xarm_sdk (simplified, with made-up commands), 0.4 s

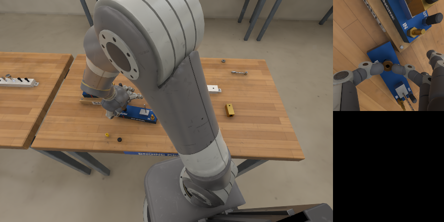R 490 215 54, 26 -14 -96, 53 -81 26, 16, tips 0 -22 158, 30 95 176, 0 17 160, -30 95 177. Base. Camera 6 137 720, 51 -15 -85, -28 -96 0
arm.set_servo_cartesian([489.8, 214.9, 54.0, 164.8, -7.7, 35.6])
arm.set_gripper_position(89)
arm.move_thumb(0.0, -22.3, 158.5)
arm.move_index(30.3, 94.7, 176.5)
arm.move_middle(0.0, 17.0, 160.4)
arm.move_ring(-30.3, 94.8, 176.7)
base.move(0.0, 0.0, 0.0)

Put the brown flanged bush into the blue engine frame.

arm.set_servo_cartesian([488.7, 216.5, 50.4, 164.9, -7.7, 35.7])
arm.set_gripper_position(6)
arm.move_thumb(0.0, -12.0, 152.6)
arm.move_index(30.3, 94.6, 176.5)
arm.move_middle(0.0, 2.5, 153.1)
arm.move_ring(-30.3, 95.4, 175.9)
